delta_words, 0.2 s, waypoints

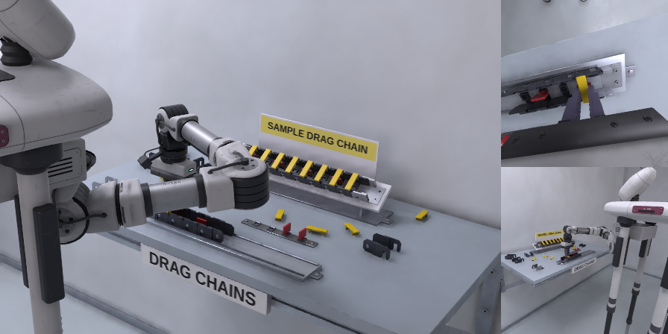R -166 769 1678, 0 100 0, -81 0 58, 15. Base. Camera 1674, 1 37 93, 100 -4 0

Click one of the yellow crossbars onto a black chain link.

R tipaway 0 open 13 B500500500
